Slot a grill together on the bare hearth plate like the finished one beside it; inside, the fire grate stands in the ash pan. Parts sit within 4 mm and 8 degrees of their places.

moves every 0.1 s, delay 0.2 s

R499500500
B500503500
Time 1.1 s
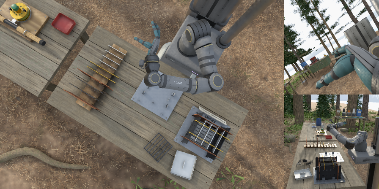C581 R506694351440506580577477559080t513490603i518589604m503590605e588725299

B499510500
B498520500
B498531500
B497541500
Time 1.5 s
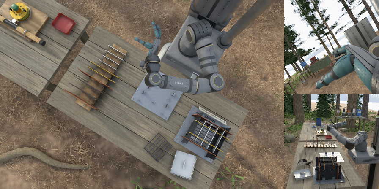C581 R507694350440506580577477559080t513490603i518589604m503590605e590725298

B497549500
B496556500
B496562500
B495567500
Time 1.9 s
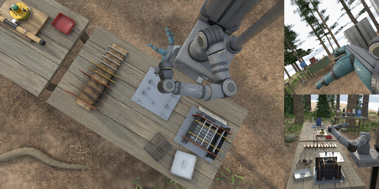C581 R523694342440506580577477559080t513490603i518589604m503590605e604725291

B495570500
B495571500
B495571500
B495569501
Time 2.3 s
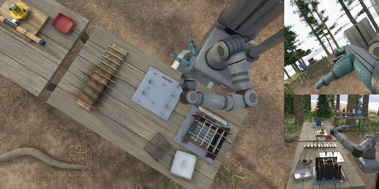C581 R549694329440506580577477559080t513490603i518589604m503590605e628725279

B495566501
B495561500
B496555500
B497547500
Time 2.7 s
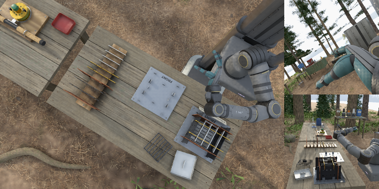C581 R574694316440506580577477560080t513490603i518589604m503590605e654725266

B497539500
B498529500
B499519500
hold
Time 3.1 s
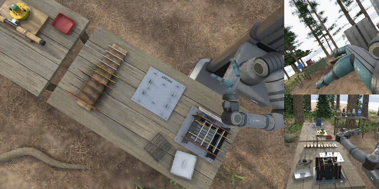C581 R592694307440506580577477560080t513490603i518589604m503590605e674725255

hold
hold
hold
hold
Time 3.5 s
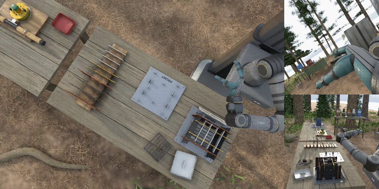C581 R593694306440506580577477560080t513490603i518589604m503590605e676725254

hold
hold
R498503494500497498500t500505501i500495501m500495500
R496507487500494495500t500510501i500490501m500489500
R494513476500489491500t500511501i500488501m500488500
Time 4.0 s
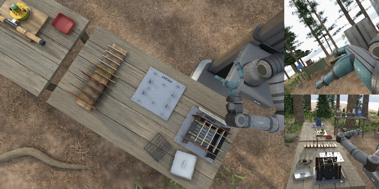C581 R593694306440506580577477560080t513490603i518589604m503590605e676725254

R492517468500486488500t500513500i500488500m500488500
R491521461500483486500t500512500i500489500m500488500
R490522458500481485500t500511500i500489500m500488500
R489523457500481484500t500513500i500489500m500488500
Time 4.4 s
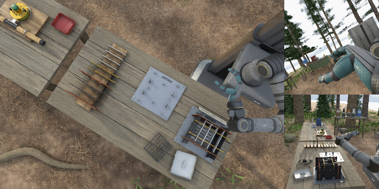C581 R591699296430514570564468570056t513505605i518573606m503574605e682724256

R489523457500481484500t500512500i500489500m500488500
R489523457500481484500t500510500i500489500m500489500
R489523457500480484500t500505500i500494500m500495500
R489523457500480484500t500503500i500496500m500496500
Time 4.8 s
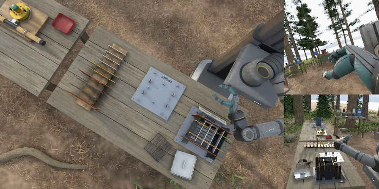C581 R588707283421525556544460580031t513517605i518561606m503561605e687722258

R488523457500480484500i500497499
R488522457500481484500t501508498i500493498m500496499
R488522457500481484500t500502500i500498500m500499500
R488522457500481484500i500502501
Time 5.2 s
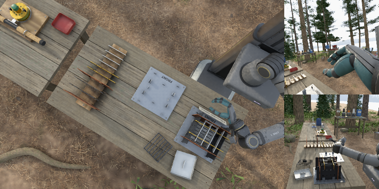C581 R584715268417540538517454587022t513521605i518555605m503556605e691718260

R488523457499480484500
R487523457499480484500i500502500m500501500
R487523457500480484500
R487523458500481484500
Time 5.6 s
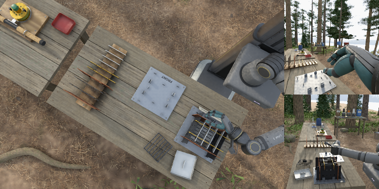C581 R580723253419555520490453588020t513523605i518555606m503555605e691713260

R487523458500481484500
R486522457500481484500
R486522457500480484500
R486523457499480484500
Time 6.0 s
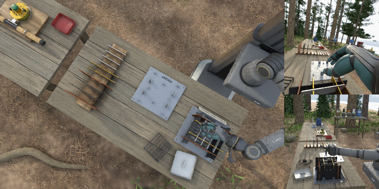C581 R576731239428569503463458583020t513523605i518556605m503556605e688707259

R486523457499480484500
R486523457499480484500
R486523457500480484500
R486523457500480484500
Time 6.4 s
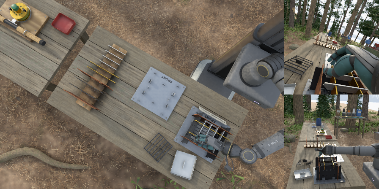C581 R572739224443581488438467571020t513523605i518556605m503556605e681702258

R486523456500481484500
R485523456500481484500
R485524456499481484500
R485526457499481484500
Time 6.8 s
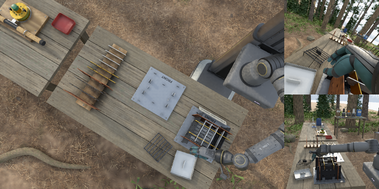C581 R568747209462590478419480556020t513523605i518556605m503556605e670698256

R486528460499482485500
R489532469499485488500
R492534480499490492500
R496536490
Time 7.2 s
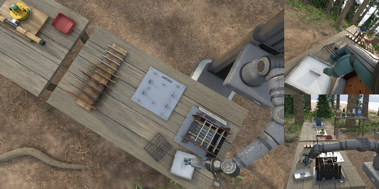C581 R565756194484595472407495537020t513523605i518556605m503556605e653699256

R498533497
R499527500
R499519501
R500511501
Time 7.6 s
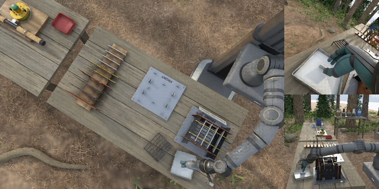C581 R563767190490595471405500531020t513523605i518556605m503556605e645706255

hold
R500501500
hold
hold
